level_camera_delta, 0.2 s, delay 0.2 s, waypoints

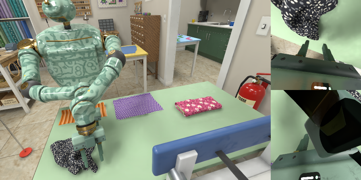R -237 499 446, 2 97 -24, -97 -4 -24, 50. L -184 485 300, 10 93 -36, 89 8 45, 46. Base. Camera 1338, -3 51 86, 100 5 0

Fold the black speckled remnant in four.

R500513500501500496500 L499514499499494502500 B500500500
